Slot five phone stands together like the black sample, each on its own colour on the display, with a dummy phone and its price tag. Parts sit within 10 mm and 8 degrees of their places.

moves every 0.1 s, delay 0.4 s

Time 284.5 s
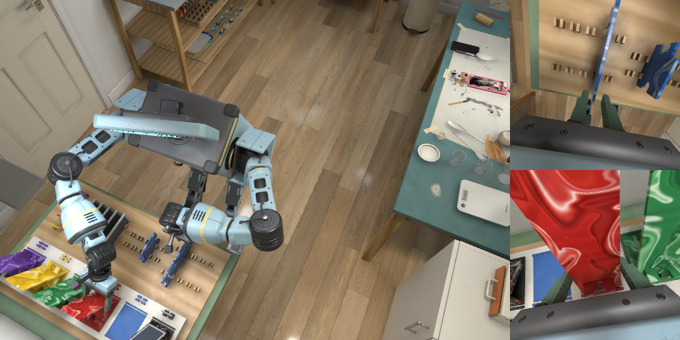C560 R360833315475583449410499544080e340762407 L432825368500600498411500545024e506756351

hold
hold
hold
R500498501 L500502500
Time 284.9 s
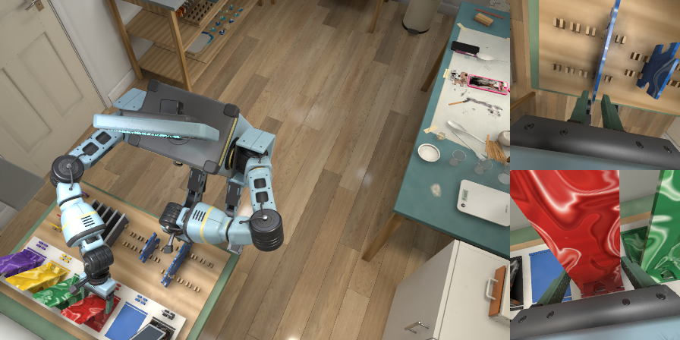C560 R360834314476585453410499544097e341764406 L432825368499600498411500545024e506755351

R503488507 L500510500
R506476513500499501500 L500519501
R508470514500495504500e497474511 L501525502501501499500
R508471513500491508500e500474510 L501526502
R506476508499488511500 L500519501
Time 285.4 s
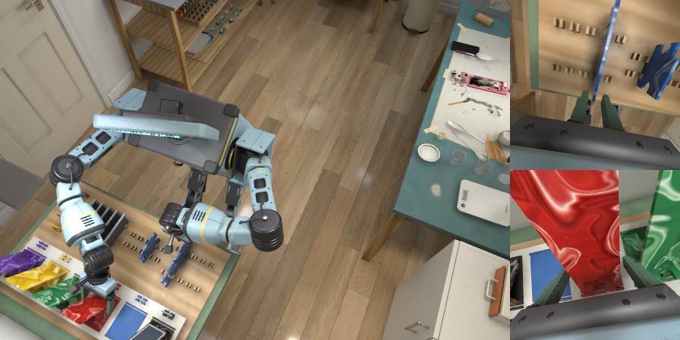C560 R360833315476585453410499544097e340764406 L432826368499600498411500545024e506756351

R504483503499486512500 L500511501500500500476
R502486501500486512500
R503486501500486512500 L500501500
R503486502499486512500
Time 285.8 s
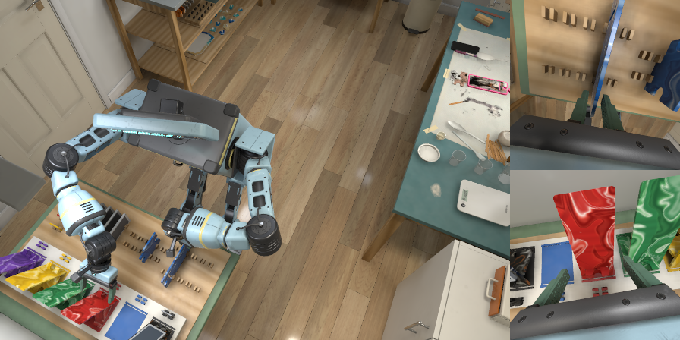C560 R363821321474583450407492535097e339754410 L432836369500600499411501546024e504761349

R503486502499485512500 L500498500
R503486502499485512500 L500489500
R504486502499486512500e495497505 L500477500
R504485502499486512500 L500464500
